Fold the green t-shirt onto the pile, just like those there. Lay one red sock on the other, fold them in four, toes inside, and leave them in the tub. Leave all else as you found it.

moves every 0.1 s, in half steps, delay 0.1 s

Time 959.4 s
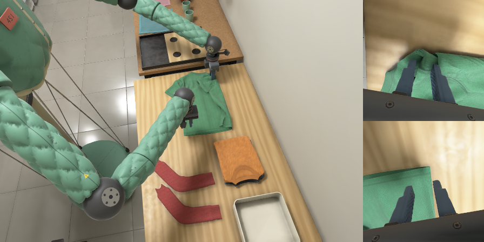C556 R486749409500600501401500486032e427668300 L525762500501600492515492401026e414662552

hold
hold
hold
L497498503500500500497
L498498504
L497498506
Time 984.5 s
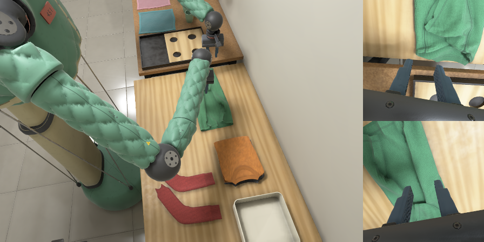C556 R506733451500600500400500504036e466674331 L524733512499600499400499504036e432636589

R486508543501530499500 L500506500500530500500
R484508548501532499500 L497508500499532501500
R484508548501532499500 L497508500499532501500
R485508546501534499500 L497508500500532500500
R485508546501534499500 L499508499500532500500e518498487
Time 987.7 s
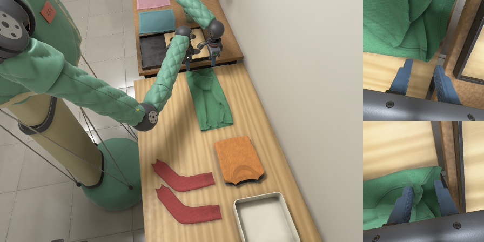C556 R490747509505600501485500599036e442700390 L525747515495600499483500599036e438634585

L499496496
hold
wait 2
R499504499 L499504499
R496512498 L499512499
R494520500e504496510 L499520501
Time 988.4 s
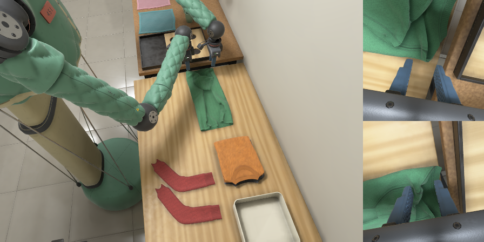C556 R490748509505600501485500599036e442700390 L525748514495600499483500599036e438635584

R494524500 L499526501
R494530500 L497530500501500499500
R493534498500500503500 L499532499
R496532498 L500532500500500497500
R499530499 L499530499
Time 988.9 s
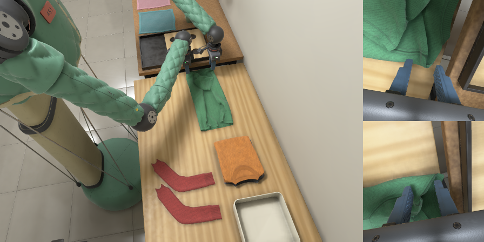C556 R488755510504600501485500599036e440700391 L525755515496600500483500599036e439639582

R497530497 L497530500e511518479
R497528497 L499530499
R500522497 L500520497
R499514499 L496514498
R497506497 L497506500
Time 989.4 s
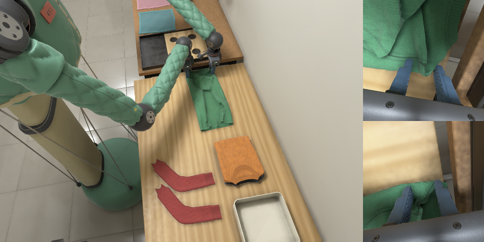C556 R488764510503600501485500599036e439701392 L525764515496600499483500599036e439642579

R497502497
hold
R499500499
hold
R497500497500500500497 L496500498501500499497
R497500497500500500508 L496500498503500500496
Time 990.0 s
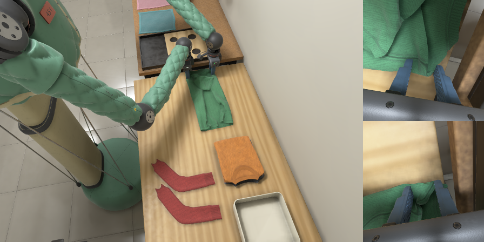C556 R488764510504600500485500599036e439701392 L525765515497600499483501599036e439643579

R499500499501500501508 L497502500501500501508
R499500499501500501508 L497502500501500501497
R497500497500500500508
R497500497500500500497
hold
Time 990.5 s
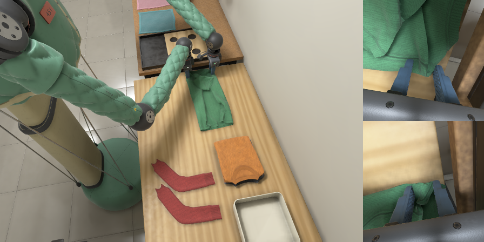C556 R488764510504600500485501599031e439701392 L525765515496600499484500599030e439643578

L497500500501500499497
R499500499503500500497
L497502500500500500497
R497500497500500500497
L497502500501500501497
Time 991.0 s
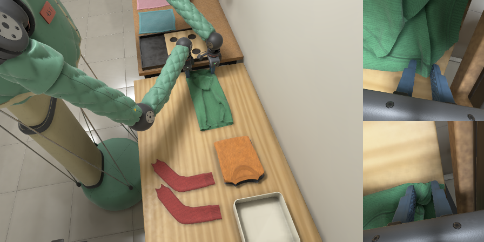C556 R489764510504600501485500599026e438702392 L525764515497600499484501599024e439643579

R497500500500500500497
L497502500503500500497
R497500497501500501497
L496502498500498500497
R499500499500500500497
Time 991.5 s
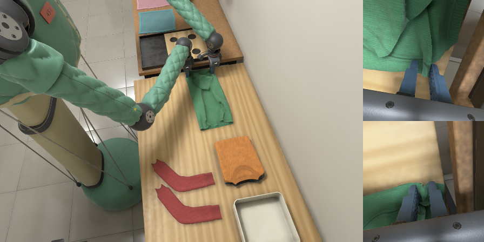C556 R488764510504600500485500599018e438701392 L525764515497600499484500599019e440643578

L496502501501500499497
R497500497500500500497
R497500497 L497502500501500501497
R499500499501500501497
L496502498500500500497
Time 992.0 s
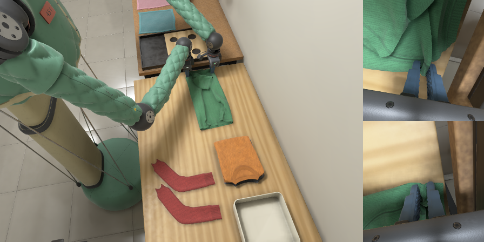C556 R488764510504600500485500599013e438701392 L525764515497600499483500599012e439643578

R497500497500500500497
hold
hold
hold
hold
R497494494503500500497 L497496497503500500497
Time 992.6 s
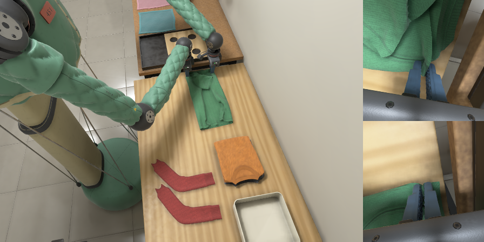C556 R488764510503600500485500599006e438701392 L525764515497600499483500599010e439643579

R499488493 L497488494
R499478490503500500500 L499478490504500502497
R499468490504500502500e512494492 L500468489506500500500
R499464484507500502500e512494483 L502462485507500499500
R501460480508500500504 L501460480507500502500
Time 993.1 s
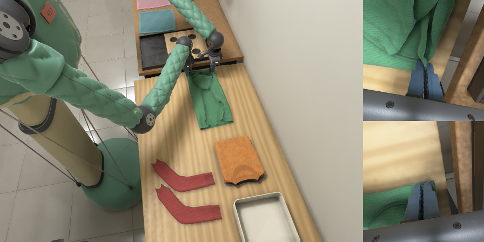C556 R489760508503600504485497599004e439702389 L526760513496600503483497599004e440641579

R501458475507500502500 L501456475507500502500
R504454469507500502500 L504454469508500500504
R506454465507500502500 L506456465507500502500
R506456459508500500500 L506456459507500502500
R507460458508500500500 L507456458508500500500
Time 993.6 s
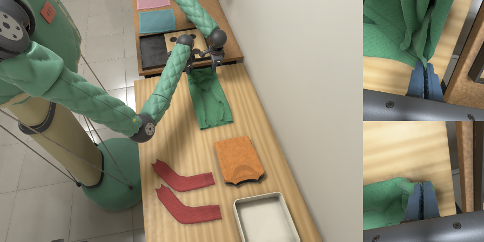C556 R490748500502599511485490598004e439703379 L527749506495599509483490598004e445637577

R507460455507500502500 L506458456508500500500e537486466
R505464455507500502500 L506464456507500502500
R506468454507500502500 L507466455507500502500
R506474454507500502500 L505472455508500503500
R507474455508500500500 L508474452510500502500
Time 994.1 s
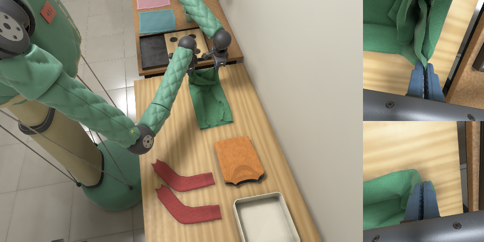C556 R492739488501598518486483597004e439703366 L529740494494599516483483597004e452633570

R509476451508500500500e505494455 L508476452508500500500
R508478449508500500500 L508476449508500500500
R508478449507500502500 L508478449508500500500
R506482448508500503500 L508480449508500500500
R508484452507500502500 L506484454507500502500
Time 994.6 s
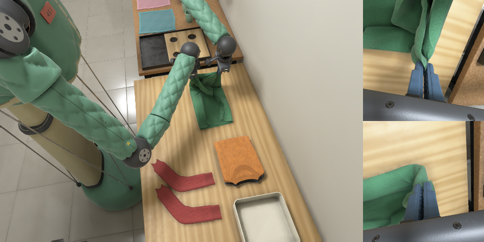C556 R495734476500597525486475596004e437702353 L532734481493597524484475595004e461632560

R507486455507500502500 L506486454507500502500
R506490462506500500500 L506488462506500500500
R504492466506500500500 L504490466506500500500e524500456
R501494475 L502494476
R501496483503500500500 L502494482503500500500
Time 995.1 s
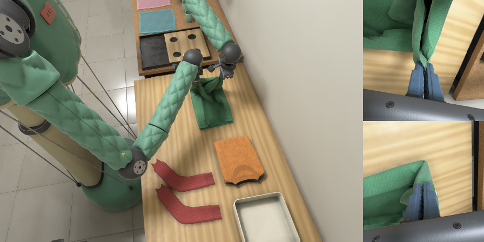C556 R497731464499595530486470594004e434702341 L534731470492595529484470594004e468631548

R500496492 L500496492
hold
hold
hold
hold
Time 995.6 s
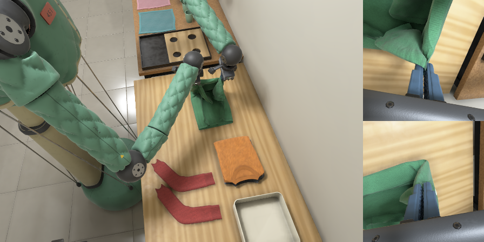C556 R497731463499595531486469594004e434702339 L534731469492595530484469594004e468631547

hold
L499498501
L497498503
hold
hold
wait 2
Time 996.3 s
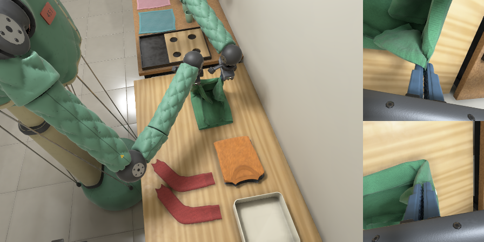C556 R497731463499595531486469594004e434702339 L534731469492595530484469594004e468631547

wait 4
R497498494 L499498493
R499500487503500500500 L501498486503500500500
R501500480504500502500 L502500482
R504500475504500502500 L502500476504500499500
R504504469506500500500 L504502469506500500500
R503506465506500500500 L504504463507502502500
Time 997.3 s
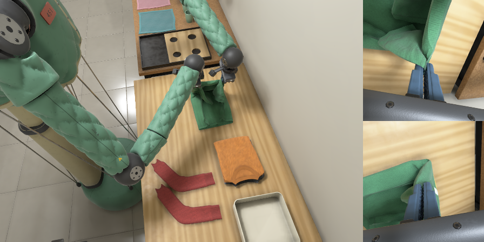C556 R498732459498594533486467593004e432702336 L535732466492594532484467593004e470632543

R503508459506500500500 L506508459507502502500
R506510456507500502500 L507510458507500499500
R506512456507500502500 L506512459507500499500
R504514458507500502500 L506512459507500502500
R504516461508500500500 L506514459507500502500e516512426
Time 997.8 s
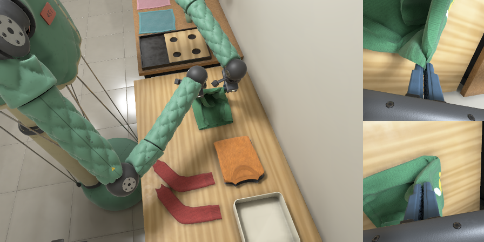C556 R499735448498592539487461591004e427701325 L537735455491592538484461591004e474635530

R504516461508500500500 L506514462507500499500
R504518461507500502500 L506516462507500499500
R504520461507500502500 L506520462508500500500
R504522463506500500500 L506522462508500500500
R504526463507500499500 L504524463508500500500
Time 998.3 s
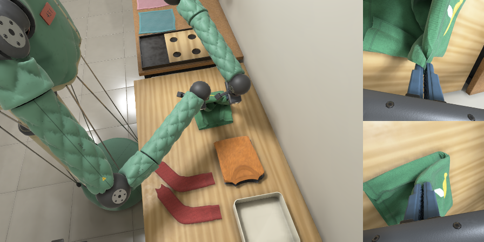C556 R501740437496589545487455588004e421699316 L539740444490589544485455588004e477638513

R504528463508500500500 L504526466506500500500
R503530468507500502500 L504528469506502500500
R503530470507500502500 L504530472508502500500
R502530473508500500500 L504532475508500500500
R501532477508500500500 L502530479507500499500
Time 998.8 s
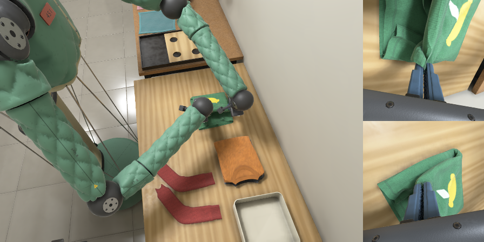C556 R503748427496586551487449585004e416698310 L541749434489586551486448584004e476644495

R499532482506500500500 L501530483506500500500
R501526486504500502500 L502524487506500500500
R500520492504500502500 L500520492
R499516493503500500500 L499514493504502499500
R499510496 L499510499
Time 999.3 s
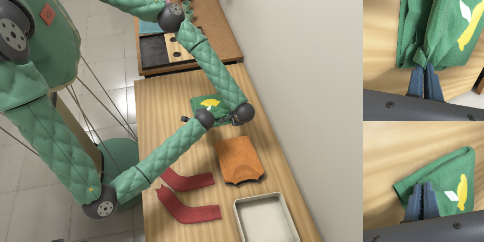C556 R504757422495582556488443582004e412698308 L542757429488583555486444581004e473649481

R499504499 L497504497
R497500500
L496496501
hold
hold
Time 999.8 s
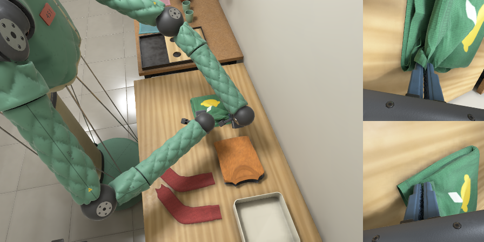C556 R504758422495582557488443581004e412698308 L542759429489582556486442581004e472650478

L499496501
R494498500 L501496501
R492498500 L506496500
R492498497 L506498500
R492498497 L506498500
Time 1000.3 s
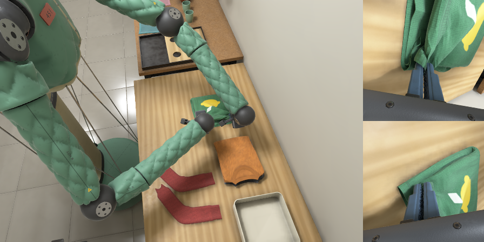C556 R503759421495582557488443581004e411698307 L543759428488582556486443581004e472650477

R493498498501500501500 L503498500500500500500
hold
hold
hold
hold
hold
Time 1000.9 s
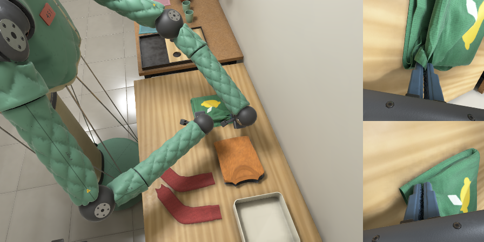C556 R502759421495582558488442581004e410698307 L544759428488582556486442581004e471651475

hold
R496496498496500498520 L497494500496500498520
R497494494490500498500 L499492499492500497500
R498492491487498498500 L502492493487500498500
R502494487483498497500 L501494486483500497500e501496499
R502496479479500498500 L501494480480500496500
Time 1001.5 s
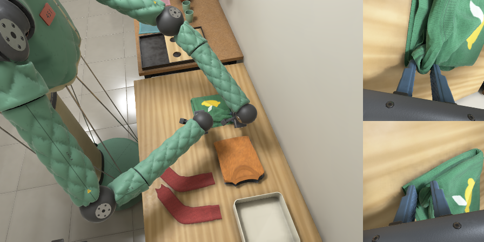C556 R502758419496586552487448585024e411698306 L545758427489586550485448584024e472650478

R502496476477500496500 L501494475477500496500
R502496473477500496500 L501496472476500498500
R503496470477500496500 L501496472476500495500
R503490470477500496500 L501490472477500496500
R502484473480500496500 L501484477480500496500
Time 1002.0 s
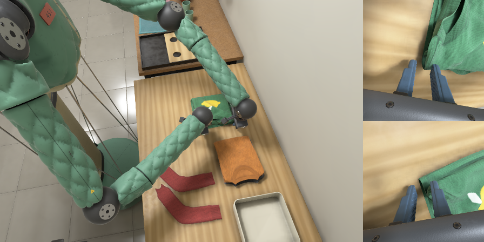C556 R504758411499594533486467593024e416695304 L546758419492594532484467593024e473649486

R499480484487498498500 L499478487487498498500
R494478497492494500500 L496474498492494497500
R493472501492492500500e527488500 L495466507493490495500
R492464500492490500500 L494458511493488495500
R493454498490486498500 L492448512492486494500e507482540
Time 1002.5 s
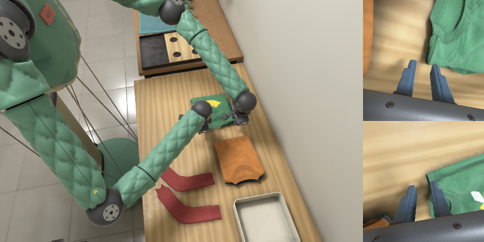C556 R503752409499597522481478596024e420692302 L546751417494597521478478595024e474648494

R490454498487484498500 L491444514488484492500e507482548
R490452498485482498500 L492444518486480491500
R490456498485480498500 L489450521486476491500
R494468500489474497500 L486466524489474494500
R496480501493470498500 L488478528494472497500
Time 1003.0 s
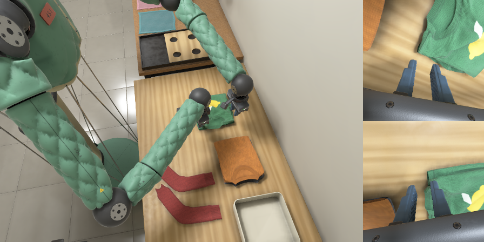C556 R501740408499600510462491592024e429686300 L544738422499600509458491590024e474643515

R499484501496468498500 L486484529496468498500
R499484501499468499500 L485484531499468499500
R497484503499466499500 L483486535499468499500
R497486506499466499500 L483486535499468499500
R498488504497468497500 L483488538499468499500
